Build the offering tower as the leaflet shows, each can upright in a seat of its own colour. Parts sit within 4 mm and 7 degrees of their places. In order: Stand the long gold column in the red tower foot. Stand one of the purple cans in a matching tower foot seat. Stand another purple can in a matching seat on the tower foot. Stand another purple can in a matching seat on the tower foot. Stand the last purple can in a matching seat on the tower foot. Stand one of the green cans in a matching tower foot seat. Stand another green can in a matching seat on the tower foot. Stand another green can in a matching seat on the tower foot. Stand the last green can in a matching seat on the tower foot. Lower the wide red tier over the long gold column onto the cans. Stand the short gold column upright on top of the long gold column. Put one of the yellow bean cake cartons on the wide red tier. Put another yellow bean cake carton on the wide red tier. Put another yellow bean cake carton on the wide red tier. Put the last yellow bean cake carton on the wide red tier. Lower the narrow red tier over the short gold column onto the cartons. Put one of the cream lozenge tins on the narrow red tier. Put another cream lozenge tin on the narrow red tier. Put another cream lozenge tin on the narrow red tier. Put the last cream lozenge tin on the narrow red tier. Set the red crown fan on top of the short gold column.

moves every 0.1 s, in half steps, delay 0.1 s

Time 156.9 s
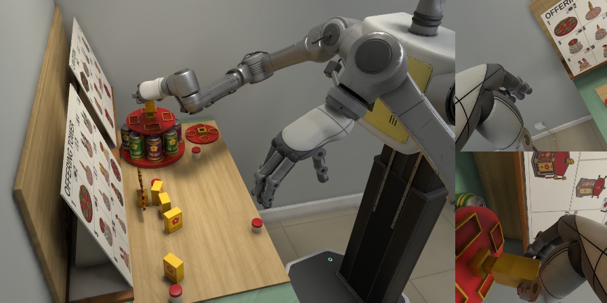C536 R433677572479558578403498475029t515528634i526572635m507573635r489546560e533655597 L529610379500600500590500543104t509510633i525388635m507387635r489387631e609607340

R502508500
R504508500
R504508500
R502508500
R502508500
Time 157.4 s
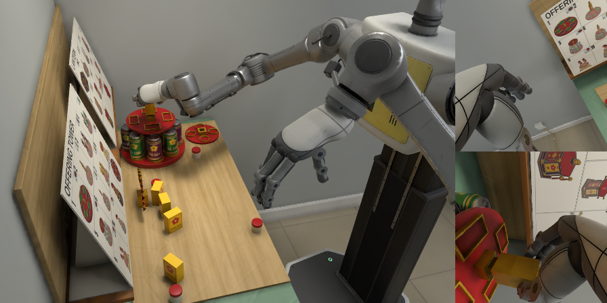C536 R433681572479558578403498475029t515528634i526572635m507573635r489546560e533656597 L529610379500600500590500543104t509510633i525388635m507387635r489387631e609607340

R502508500
R504506500
R502502500
R502500500t501510498i499494499m500496499
R502500500t500499500i500499500m500499500
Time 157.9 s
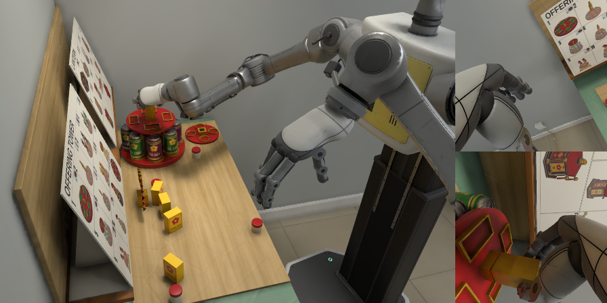C536 R433683572479558578403498475029t515528634i526572635m507573635r489546560e534657596 L529610379500600500590500543104t509510633i525388635m507387635r489387631e609607340

Ri500501500m500501500
hold
Rt500501500i500501500m500501500
Rt500499500i500501500m500501500
Rt499496500i500506500m500505500
Rt499492500i500509500m500509500r500498505
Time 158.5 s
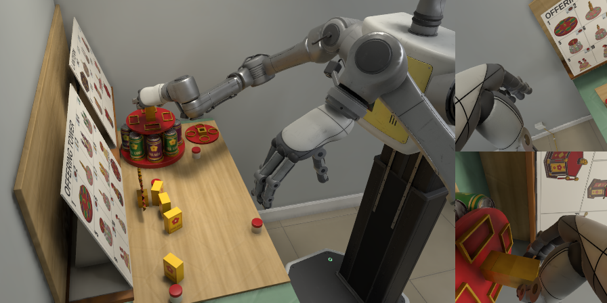C536 R433683572479558578403498475034t514525634i526575636m507575635r489546560e534657596 L529610379500600500590500543104t509510633i525388635m507387635r489387631e609607340

Rt499492500i500509500m500509500r500497507
Rr500498508
Rt500498500r500500506
Rr500500504
R504490494
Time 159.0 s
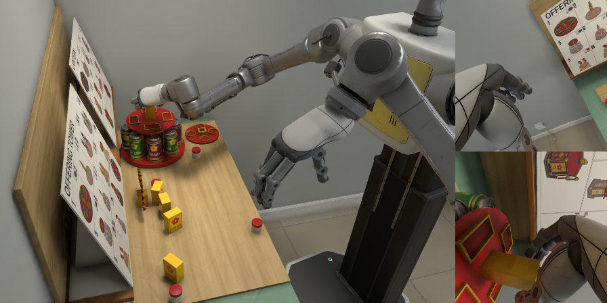C536 R433683572479558578403498475052t513517634i526584636m507585635r489543569e534657596 L529610379500600500590500543104t509510633i525388635m507387635r489387631e609607340

R508478486
R511468468
R517466452
R523470428496500500500
R528476409492498500500t500502500i500498500m500499500e473516453
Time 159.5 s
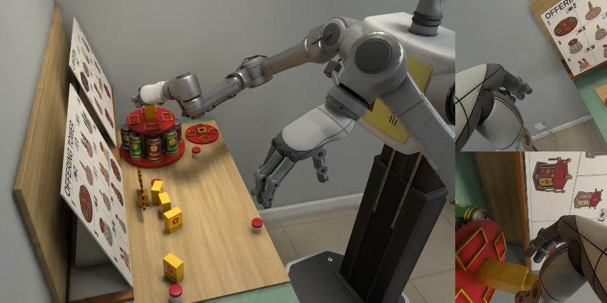C536 R436677564479559578403498475052t513517634i526584636m507585635r489543571e532657594 L529610379500600500590500543104t509510633i525388635m507387635r489387631e609607340

R532494401484496500500i500499500e483524450
R532514401476492500500t501508499i500496499m500496499r500500499e497534452
R530530403468490503500t500502500i500498500m500498500r500500501e511542456
R530536407464490503500t500505500i500497500m500498500r500501500e519544462
R530540411462490503500t500498500i500501500r500500501e523542466
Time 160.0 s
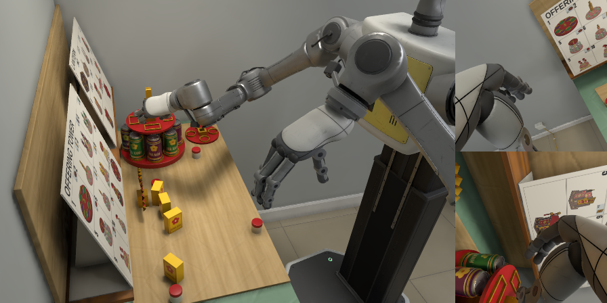C536 R443680538473573563405491470044t514522634i526581635m507582635r489543571e530665583 L529610378500600500590500543104t509510633i525388635m507387635r489387631e609607340

R528542411464488503500i500501500
R528542411464488503500i500501500
R530540409464486505500
R530542411464486505500
R528542413464488505500
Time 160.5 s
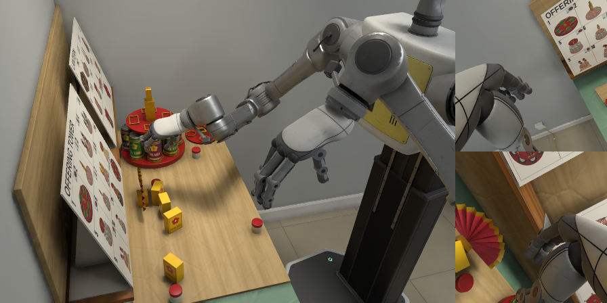C536 R449692512465588534409478465045t514520634i526582635m507581635r489543572e538676574 L529610378500600500590500543104t509510633i525388635m507387635r489387631e609607340

R528544413464488507500e541534471
R528544413464488507500e541532473
R527544423468488507500
R521542438474490506500
R513538460482492504500
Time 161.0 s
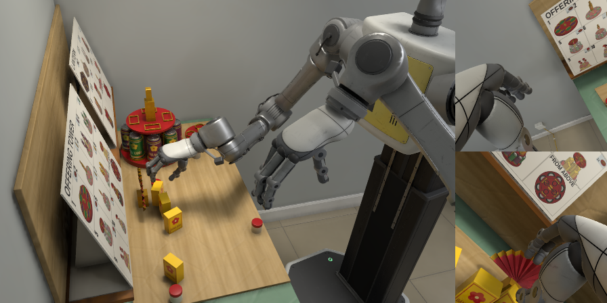C536 R456703489459591503414463465045t514520634i526582635m507581635r489543572e549685566 L529610378500600500590500543104t509510633i525388635m507387635r489387631e609607340

R508536482490496502500
R504522496
R502508502
hold
R502500502
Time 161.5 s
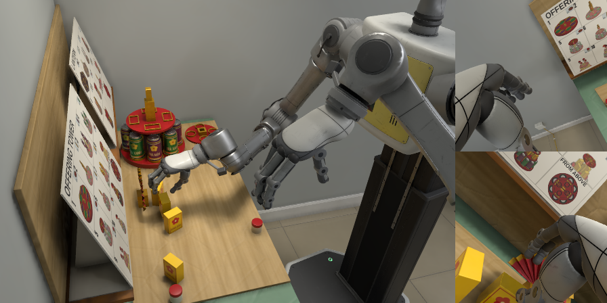C536 R457709485458591496415459466045t514520634i526582635m507581635r489543572e554689563 L529610378500600500590500543104t509510633i525388635m507387635r489387631e609607340

hold
R502506502
R500516504
R500530504
R500540504t500501500i500499500
R502540502t501504500i500495500m500496500
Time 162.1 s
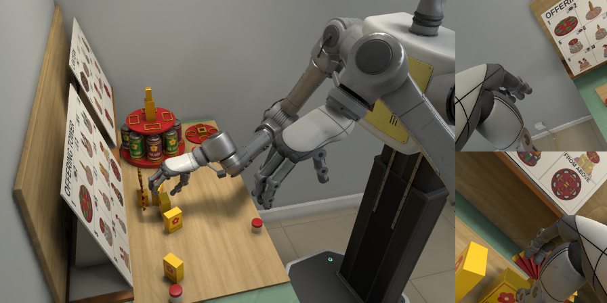C536 R457712485458591496415459466045t514520634i526582635m507581635r489543572e555689563 L529610378500600500590500543104t509510633i525388635m507387635r489387631e609607340

R502536502
R502528500t501504500i500495500m500495500
R502522502t501503500i500495500m500495500e500500498
R500512502t500503500i500495500e496498502
R500504502t500503500i500495500m500496500e496500500
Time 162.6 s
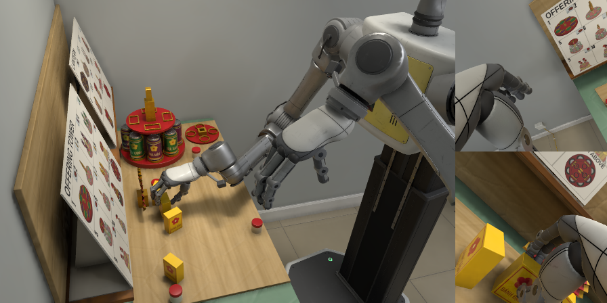C536 R457722485458591496415459466035t514525634i526575635m507576635r489543572e558691561 L529610378500600500590500543104t509510633i525388635m507387635r489387631e609607340

Rt500503500i500495500m500495500e498500498
Rt501503500i500495500
Rt500501500i500499500m500499500
Rt501509498i499496499m499497499r500500498
Rt501517495i499493497m499494497r500500497
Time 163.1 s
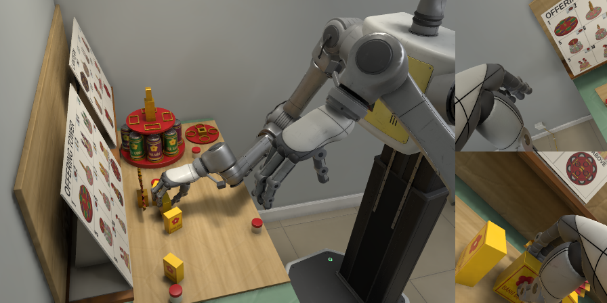C536 R457723485458591496415459466028t515526634i526570636m507571635r489543572e558690561 L529610378500600500590500543104t509510633i525388635m507387635r489387631e609607340

Rt502520495i499491497m499492497r500500497
Rt501519495i499491497m500492497r500500497
Rt501519495i498490497m500491497r500500497
Rt501519495r500500497
Rt501519495r500500497
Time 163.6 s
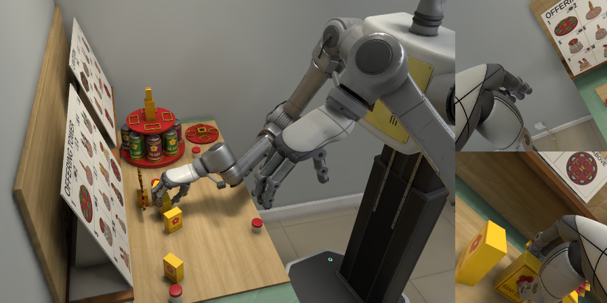C536 R457723485458591496415459466025t515529634i526569635m507571635r489543567e558690561 L529610378500600500590500543104t509510633i525388635m507387635r489387631e609607340

Rt501519495r500501497
R500500502t501519495r500501497
Rt501519495r500501497
Rt501519495
Rt501519495r500501498
Rt501519495
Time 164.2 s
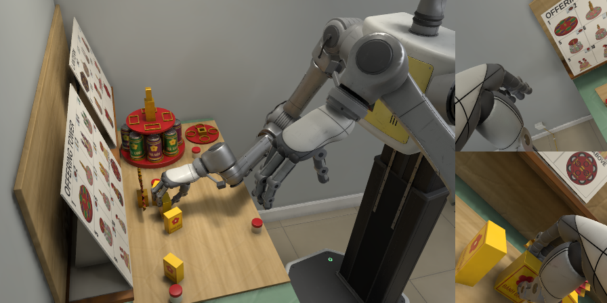C536 R457723485458591496415459466025t515529634i525569635m507570635r489545562e558690561 L529610378500600500590500543104t509510633i525388635m507387635r489387631e609607340

R502494504t501519495r499502499
R508484506t500519495
R516470510t500519495m500493498
R526452515t500520495i499491498
R529436529498500500500t500520495
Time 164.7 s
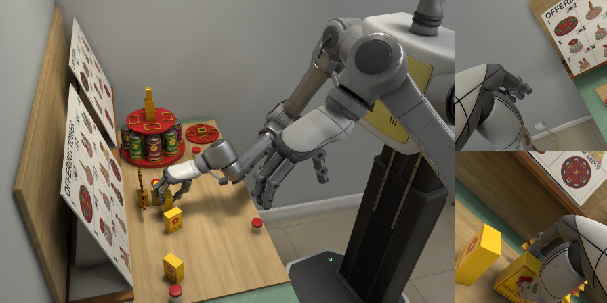C536 R459719486458591496415459466025t515528634i525569635m507570635r488547560e558690563 L529610378500600500590500543104t509510633i525388635m507387635r489387631e609607340

R527424547t500519494
R523422568498502500500t500519494m499492497
R514424584498504500500t500519494e499470574
R504434594498504500500t500519494e500464580
R494440600498506500500t500519494e502458582
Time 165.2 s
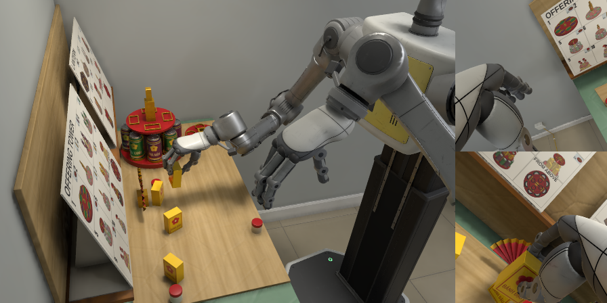C536 R464700502458590495415458468025t515529634i525569635m506570635r488547560e561686578 L529610378500600500590500543104t509510633i525388635m507387635r489387631e609607340

R488448604498506500500t500519494
R484454606498506500500t500519494
R482458606496504500500t500519494
R478462608496504500500t499519494
R478464608498506502500t499519494
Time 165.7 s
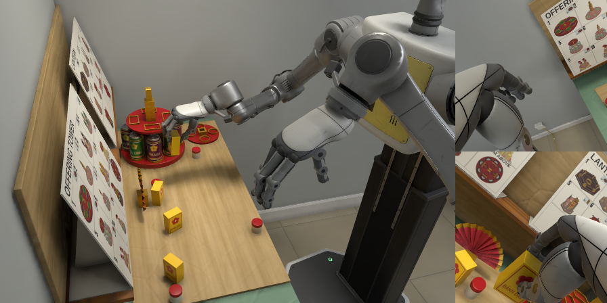C536 R460688529458590494414458472025t515529634i525569635m506570635r488547560e564674599 L529610378500600500590500543104t509510633i525388635m507387635r489387631e609607340

R478466606498506502500t499519494e515442564
R476466606498506502500t499519494
R476470608498506500500t499519494
R478474608498506500500t499519494
R478480604498506502500t499519494
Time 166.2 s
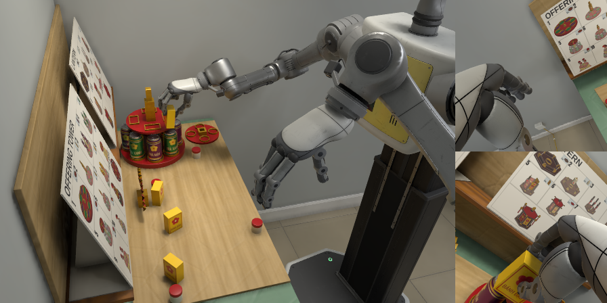C536 R454680558457590493413457478025t515529634i525569635m506570635r488547560e569658616 L529610379500600500590500543104t509510633i525388635m507387635r489387631e609607340

R480488594498506502500t499519494
R485500576t499519494
R491512552500504500500t499519494
R497520528t498519494
R500522510t498519495
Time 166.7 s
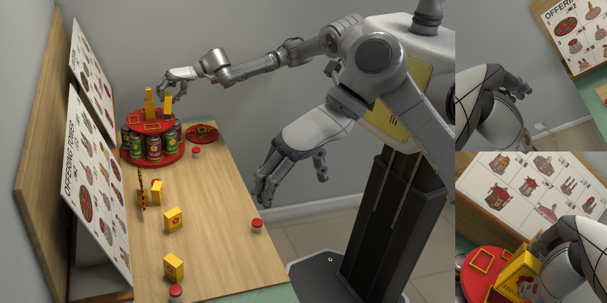C536 R449681578457590493412456481025t515529634i525569635m506570635r488547560e573649623 L529610379500600500590500543104t509510633i525388635m507387635r489387631e609607340

R502514502500500502500t498519495
Rt498519494
Rt498519494
Rt498519494
Rt498519494
Rt498519494
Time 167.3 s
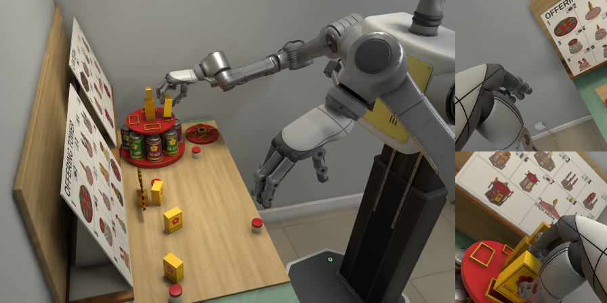C536 R449683579456590493412456482025t515528634i525569635m506570635r488547560e574651622 L529610379500600500590500543104t509510633i525388635m507387635r489387631e609607340

R504496496t498519494
Rt498519494
R504496498t497519494
Rt497519495
Rt497519495
Rt497519494
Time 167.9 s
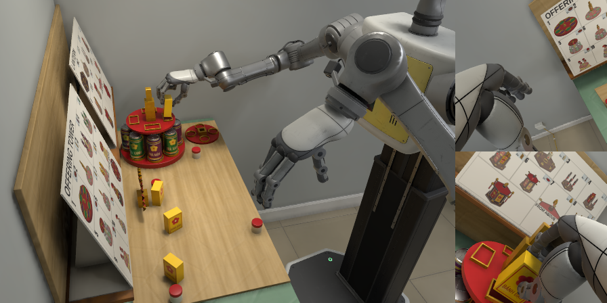C536 R449683578456590493412456482025t515528634i525569635m506570635r488547560e574652622 L529610379500600500590500543104t509510633i525388635m507387635r489387631e609607340

R504498498498498500500t497519494
R504502498498496502500t497520494
R504506498t497519494
R504506500t497519494
R504502504t497519494
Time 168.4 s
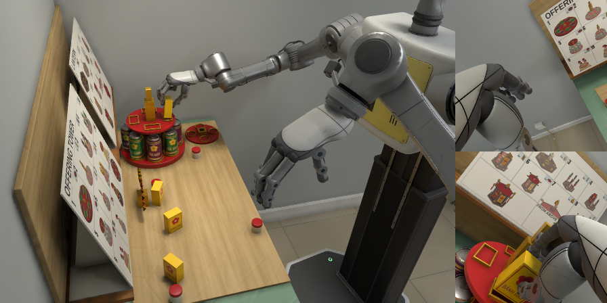C536 R450684578456589492413455480025t515528634i525569635m506570635r488547560e575652622 L529610379500600500590500543104t509510633i525388635m507387635r489387631e609607340

R506500508t497519495m500493498
R508500508t497519495
R506502504t496519494
R502504498502500498500t496519494
R496502492506500494500t496519494
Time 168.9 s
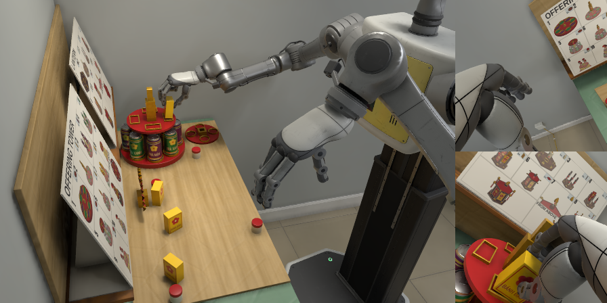C536 R450686579456589492413455480025t515528634i525569635m507570635r488547560e576652622 L529610379500600500590500543104t509510633i525388635m507387635r489387631e609607340

R494500490510500490500t496519494
R494500490512500488500t496519494
R496500490512500488500t496519494e460462511
R498498492510500490500t496519494e466466509
R500498496506500494500t496519494i499491497
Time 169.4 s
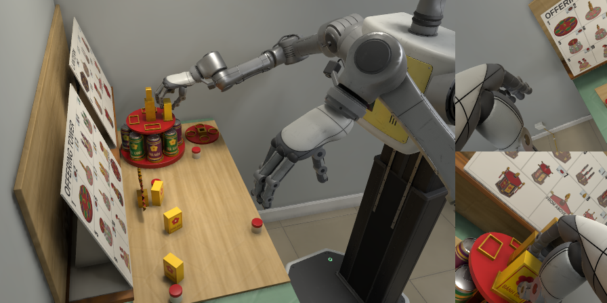C536 R449687577464593500409465477025t515528634i525569635m507570635r488547560e569646624 L529610379500600500590500543104t509510633i525388635m507387635r489387631e609607340

Rt496519494
Rt496519494
Rt496519494
Rt496519494
Rt497511498i499495499m500496499
R502496498t500501500i500499500m500499500
Rt500499500i500501500m500501500
R502496500
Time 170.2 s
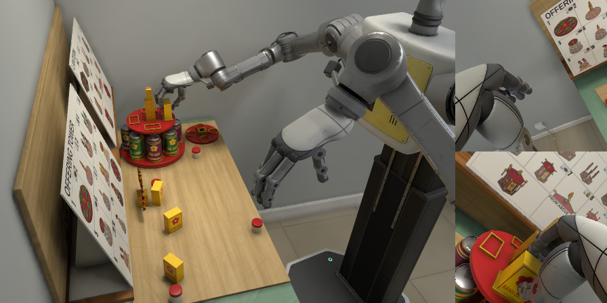C536 R448687577466594502409467476026t515527634i525569635m507570635r488547560e567644624 L529610379500600500590500543104t509510633i525388635m507387635r489387631e609607340

Rt500500499i500501500m500501500
Ri500501500m500501500
Rt499496500i500505500m500504500
Rt499494500i500508500m500507500r500498505
Rt499496501r501497507
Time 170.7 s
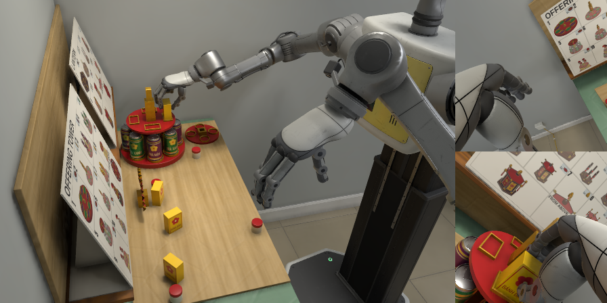C536 R448687577466594501409467476031t515525633i526572635m507573635r488547560e567644624 L529610379500600500590500543104t509510633i525388635m507387635r489387631e609607340

Rm500504500r501497507
Rt500501500r500499506
Rt500501500r500500504
R504492498
R504482498
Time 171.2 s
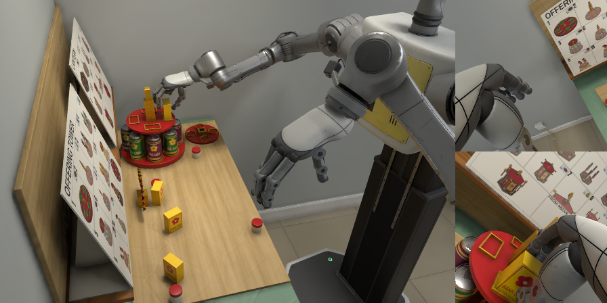C536 R448687577466594501409467476041t514522634i526579635m507579635r489544570e567644624 L529610379500600500590500543104t509510633i525388635m507387635r489387631e609607340

R502472498r500500501
R504464496
R506460492502498498500
R510456486
R517456472502496498500
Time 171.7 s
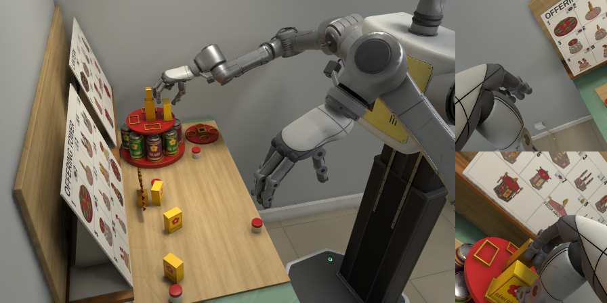C536 R449680576466594502409468476041t514522634i526579635m507579635r489544571e566639626 L529610379500600500590500543104t509510633i525388635m507387635r489387631e609607340

R527462451502494496500
R535476433502492492500t500497500i500504500m500503500
R542496417502490490500t499494500i500507500m500507500
R548514407504488490500t499491500i500510500m500510500
R548526405504486490500t498489500i500510500m500511500
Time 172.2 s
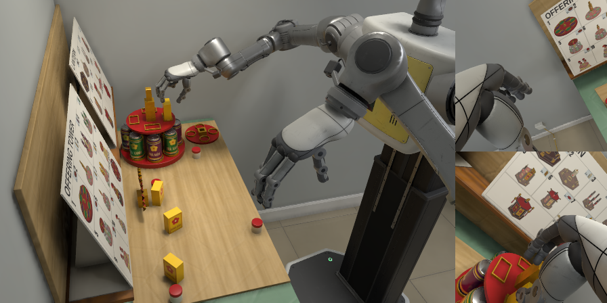C536 R456673562471596502409473470046t514520634i526582635m507582635r489544571e561634627 L529610379500600500590500543104t509510633i525388635m507387635r489387631e609607340

R544532407502486490500t499492500
R542538407502488490500i500504500
R536538405502488490500e455542459
R528538401502488490500e449544451
R522536400500486490500
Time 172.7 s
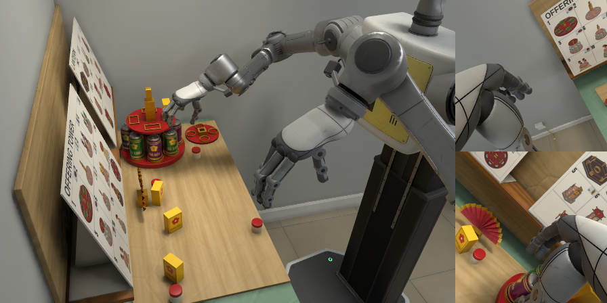C536 R466682540478598502410481460067t512509634i526592636m507593635r489544571e552643619 L529610379500600500590500543104t509510633i525388635m507387635r489387631e609607340

R516536400500486490500
R512536400500488490500
R506536400500488490500
R500536400500488492500
R492536398500488492500
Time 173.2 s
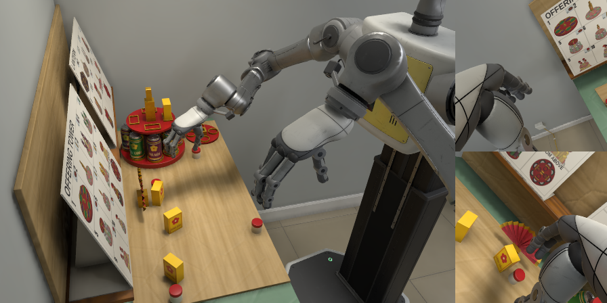C536 R470692514487599501414489450068t512509634i526593636m507593635r489544571e539656602 L529610379500600500590500543104t509510633i525388635m507387635r489387631e609607340

R490536398500488492500
R488534400500488492500
R488536402500488492500
R488536408498490492500
R488534418498492494500
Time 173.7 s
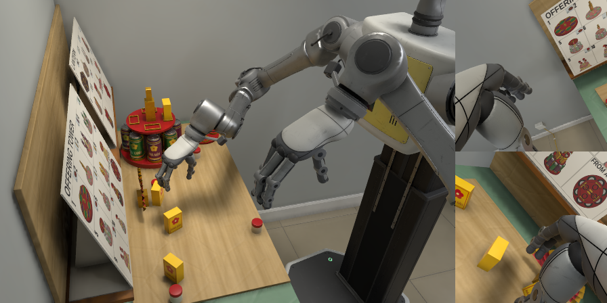C536 R467704484496600501420497440068t512509634i526593636m507593635r489544571e527665579 L529610378500600500590500543104t509510633i525388635m507387635r489387631e609607340

R491530436498492496500
R495528456
R498526478498498498500
R500520494
hold
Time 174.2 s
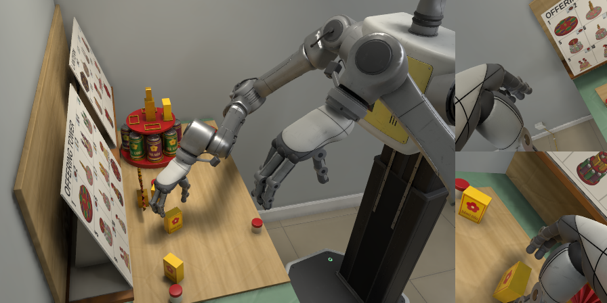C536 R465712469500600501424501436068t512509634i526593636m507593635r489544571e523668564 L529610378500600500590500543104t509510633i525388635m507387635r489387631e610607340

R502500502
hold
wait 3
R500500504
hold
hold
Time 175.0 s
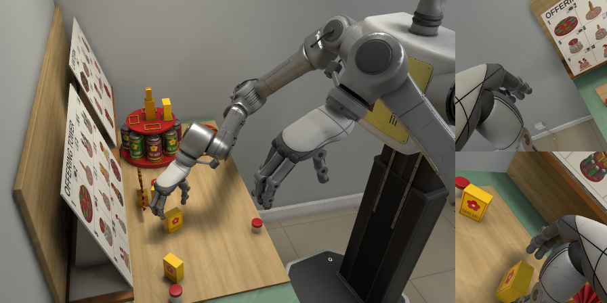C536 R465713469500600500424500436068t512509634i526593636m507593635r489544571e524669564 L529610378500600500590500543104t509510633i525388635m507387635r489387631e610607340

hold
R500512500
R500526500t500502500i500499500m500498500e502504494
R500530502t501505500i500495500m500495500
R500524502t501505500
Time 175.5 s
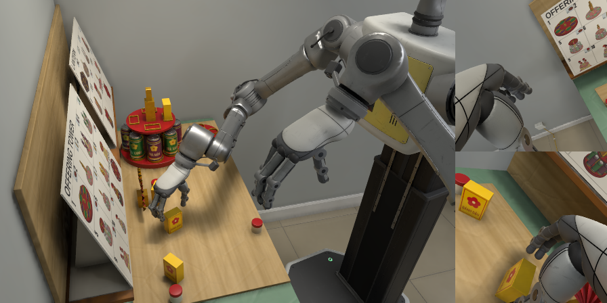C536 R465717469500600501424501436067t512509634i526593636m507593635r489544571e524669564 L529610378500600500590500543104t509510633i525388635m507387635r489387631e610607340

R502516502t501504500i500495500m500495500
Rt501504500i500495500m500495500
Rt501504500i500495500m500495500
Rt501504500i500495500m500495500
Rt501504500i500495500m500495500
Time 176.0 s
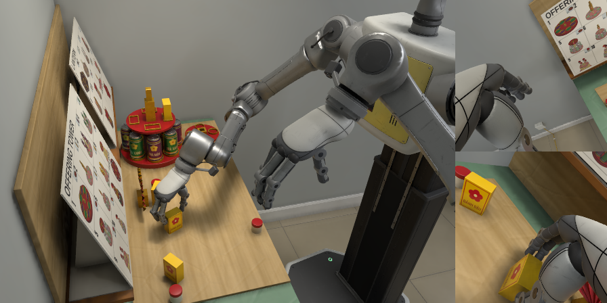C536 R464720469500600500424500436052t513516634i526584636m507584635r489544571e525670563 L529610378500600500590500543104t509510633i525388635m507387635r489387631e610607340

Rt501504500i500494500m500495500
Rt500501500i500499500m500499500
Rt500508499i499497499m500497499r500500499
Rt501516498i499494499m500494498r500500497
Rt502521496i499491498m500491497
R502496500t501520496r500500497
R502486502t501521496i499488498m499489497r500500497
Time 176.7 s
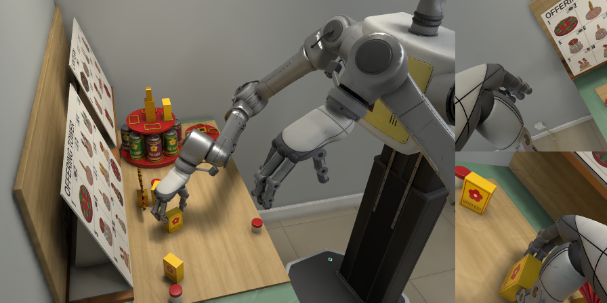C536 R464720469500600500423500436045t513519634i526581635m507581635r489544569e525670564 L529610378500600500590500543104t509510633i525388635m507387635r489387631e610607340

R500470502t501521496r500500497
R498452510t501520496r500500497
R494438520500502500500t501521496i499489498r500501497
R489428540502506500500t501521496r500501497
R483424560504510500500t501521496r500501497
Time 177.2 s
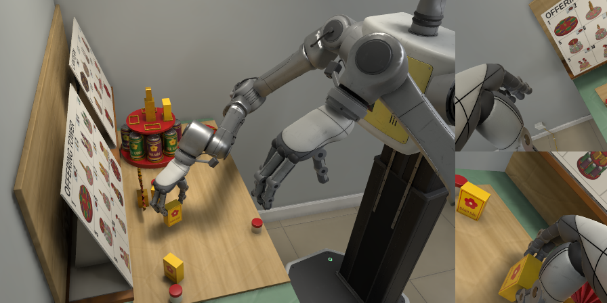C536 R464712471500600500423500436045t513519634i526580635m507580635r489544564e523667566 L529610378500600500590500543104t509510633i525388635m507387635r489387631e610607340

R477428576504512498500t501521496r500501497
R474438587504512498500t501521496
R470448595506514498500t501521495r500501499e493452560
R470456599506514500500t501521495r500501499
R468460601506514500500t501521496
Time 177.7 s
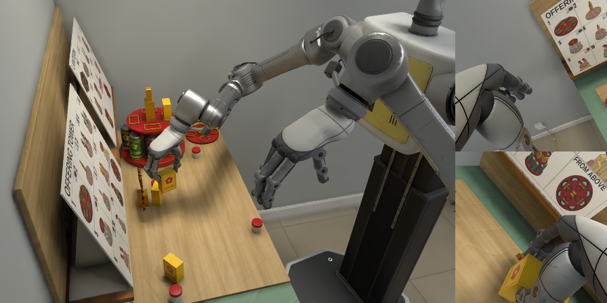C536 R458695490501600504417503444045t513519634i526580635m507580635r489546561e521657580 L529610378500600500590500543104t509510633i525388635m507387635r489387631e610607340

R468466601506516500500t501521496
R470470601506516500500t501521496
R470470603506516500500t501521496
R470470603506514500500t501521496
R468470603506514500500t501521496
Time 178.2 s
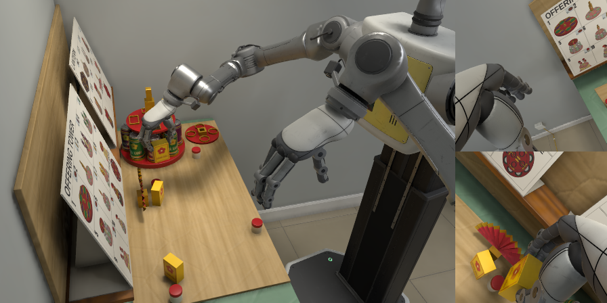C536 R449686517502600508410505457045t513519634i526580635m507580635r489546560e524646595 L529610378500600500590500543104t509510633i525388635m507387635r489387631e610607340

R468474601506516500500t501521496
R468474601506516500500t500521496
R472476595508514500500t500521496
R476478586506512502500t500521496
R479486570506510502500t500521496
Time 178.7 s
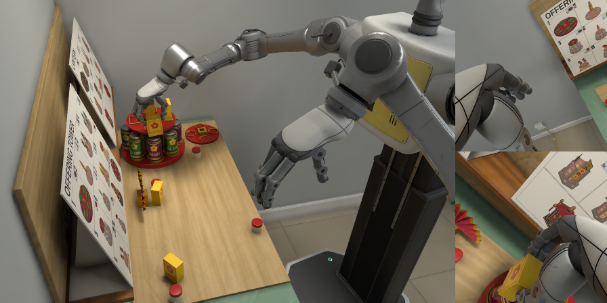C536 R441680544504599513405507469045t513519634i526580635m507580635r489546560e528635606 L529610379500600500590500543104t509510633i525388635m507387635r489387631e610607340

R485492554504508502500t500521496e502480512
R493504532t500521496
R498512516502504500500t500521496
R500510504t500521496
Rt500521496
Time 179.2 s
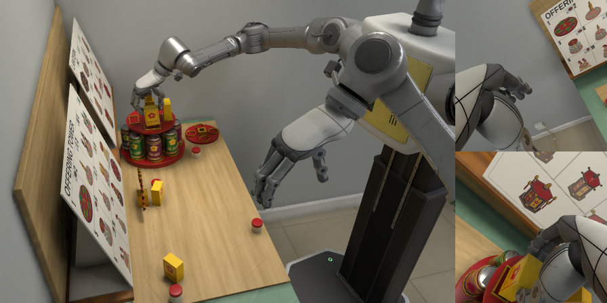C536 R437680557504599515403508475045t513519634i526580635m507580635r489546560e530632610 L529610379500600500590500543104t509510633i525388635m507387635r489387631e609607340

Rt500521496
R504496500t500521496
Rt500521496
Rt500521496
R504496498t500521496
Rt500521496
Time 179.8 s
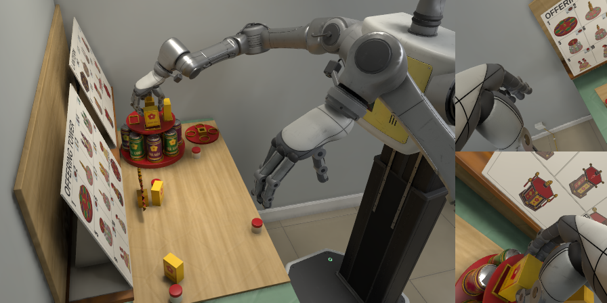C536 R437681557504599515403508476045t513519634i526580635m507580635r489546560e530632610 L529610379500600500590500543104t509510633i525388635m507387635r489387631e609607340

Rt500521496
Rt500521496
Rt499521496
Rt499521496
R502498498t499521496
R502500496500498500500t499521496
R502502496500498498500t499521496
R502504498t499521496
R500504498t499521496
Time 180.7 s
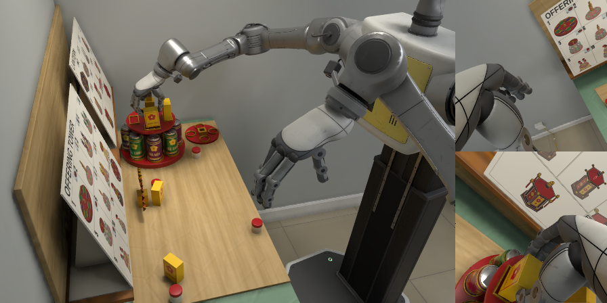C536 R437681556505599515404508475045t513519634i526580635m507580635r489546560e530632609 L529610379500600500590500543104t509510633i525388635m507387635r489387631e609607340

R500502494t499521496m500490498
R498500490t499521496
R500500494t499521496
R502502498t499521496m500490497
R506502506492500502500t499521496
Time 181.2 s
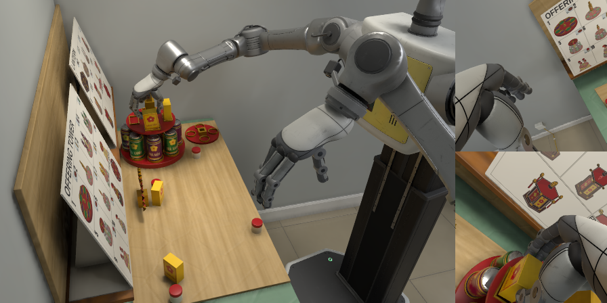C536 R436682555505599515404509475045t513519634i526580635m507580635r489546560e529633608 L529610379500600500590500543104t509510633i525388635m507387635r489387631e609607340

R506502510486500504500t499521496
R508500514484500504500t499521495
R508500514484500504500t499521495
R506500512486500504500t499521495
R504500510490500504500t499521496
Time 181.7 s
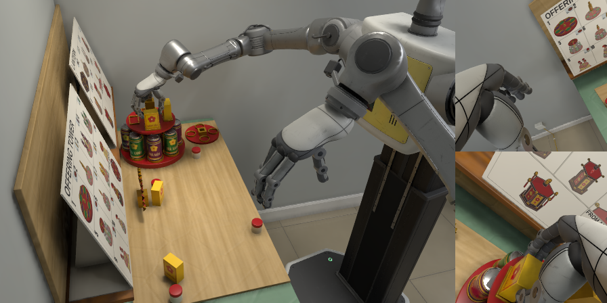C536 R437683557502600505403503474045t513519634i526580635m507580635r489546560e534634612 L529610379500600500590500543104t509510633i525388635m507387635r489387631e609607340

R504500504494500502500t499521496
Rt499521496
Rt499521496
Rt499521496
Rt499518497i499491499m499492498
R504496500t499508499i500496499m500497499
Rt500499500i500501500m501500500
Rm500501500
